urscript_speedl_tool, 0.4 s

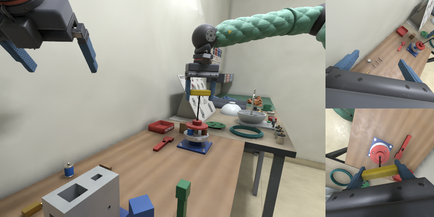R 140 90 625, -1 100 0, -99 -1 -14, 79. L -199 -4 345, -2 68 74, 100 -3 6, 110. Camera 283, 1 22 98, 100 -4 0

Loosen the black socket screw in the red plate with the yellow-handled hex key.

speedl(in_tool([-0.002, 0.002, -0.001, -0.01, 0.01, -2.08]), a=5) # right
rq_move(94) # right
speedl(in_tool([0.000, 0.000, 0.000, 0.00, 0.00, 0.00]), a=5) # left
rq_move(0) # left
